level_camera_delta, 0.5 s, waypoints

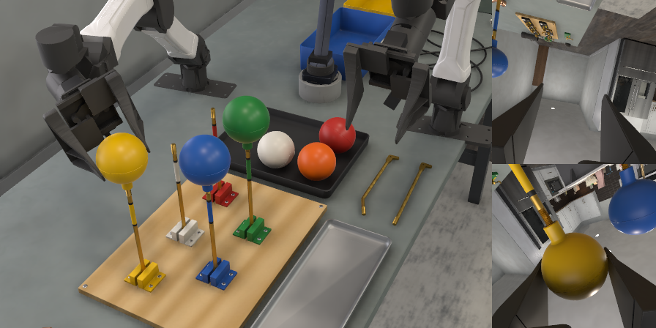R -206 583 793, 53 3 -85, 82 -25 51, 74. L 164 575 838, -46 40 -79, 87 1 -50, 75. Camera 842, -3 60 80, 100 4 0

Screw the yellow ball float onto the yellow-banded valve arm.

R500500500500523500495 L500500500500500500499
